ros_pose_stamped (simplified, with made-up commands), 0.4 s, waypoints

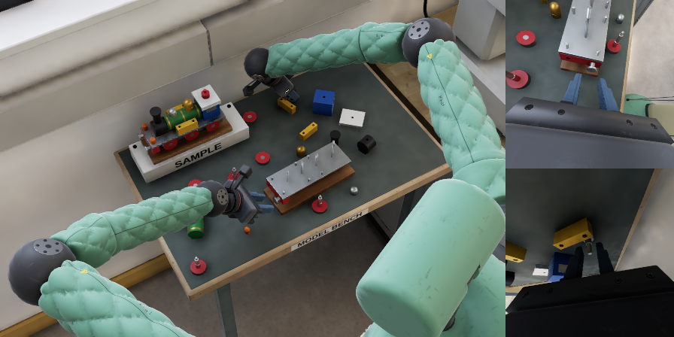R 903 -530 32, -10 -49 -87, 98 -19 0, 25. L 656 -190 66, -13 -70 -70, -98 18 0, 31. Base. Camera -73 438 1552, 45 -37 -81, -67 -74 -4
right_pose: {position: {x: 0.9028, y: -0.5297, z: 0.0317}, orientation: {x: 0.745, y: 0.615, z: -0.201, w: 0.164}}
right_gripper: {position: 0.0246}
left_pose: {position: {x: 0.6565, y: -0.1897, z: 0.0659}, orientation: {x: 0.589, y: -0.710, z: 0.249, w: 0.296}}
left_gripper: {position: 0.0308}
base: {forward: 0.0000, left: 0.0000, turn_left: 0.000}

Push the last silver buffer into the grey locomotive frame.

right_pose: {position: {x: 0.9029, y: -0.5297, z: 0.0316}, orientation: {x: 0.744, y: 0.615, z: -0.201, w: 0.164}}
right_gripper: {position: 0.0000}
left_pose: {position: {x: 0.6564, y: -0.1894, z: 0.0660}, orientation: {x: 0.589, y: -0.710, z: 0.249, w: 0.296}}
